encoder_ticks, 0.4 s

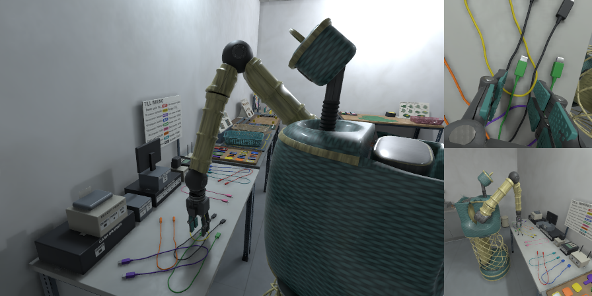R joints 140 -15 40 126 -53 -26 169, 455 103 856, 2 -9 -100, -98 -21 0, 44. Torso joints 621. Base. Camera -106 699 1474, 58 -76 -31, -79 -61 2
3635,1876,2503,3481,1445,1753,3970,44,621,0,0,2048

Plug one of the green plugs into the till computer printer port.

3620,1868,2490,3478,1419,1763,4004,32,621,0,0,2048
